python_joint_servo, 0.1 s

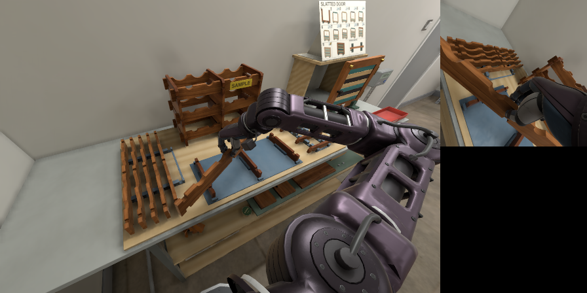R joints 93 100 -77 139 82 -70 29, 350 -307 1017, 0 -5 -100, 98 20 -1, 6, tips 11 30 104, 19 49 105, 4 50 106, -8 36 47, -18 35 43. Torso joints 625. Base. Head -42 42. Camera 112 -59 1352, 55 -49 -67, -66 -75 0
arm.servo_j([1.629, 1.738, -1.340, 2.423, 1.437, -1.230, 0.514])
arm.gripper.move(0.006)
arm.move_thumb(0.011, 0.030, 0.104)
arm.move_index(0.019, 0.049, 0.105)
arm.move_middle(0.004, 0.050, 0.106)
arm.move_ring(-0.008, 0.036, 0.047)
arm.move_little(-0.018, 0.035, 0.043)
torso.move(0.625)
base.move(0.000, 0.000, 0.000)
head.move(-0.727, 0.734)

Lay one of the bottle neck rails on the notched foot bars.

arm.servo_j([1.650, 1.828, -1.376, 2.403, 1.374, -1.257, 0.569])
arm.gripper.move(0.000)
arm.move_thumb(0.014, 0.052, 0.094)
arm.move_index(0.018, 0.039, 0.101)
arm.move_middle(0.004, 0.038, 0.099)
arm.move_ring(-0.009, 0.036, 0.047)
torso.move(0.623)
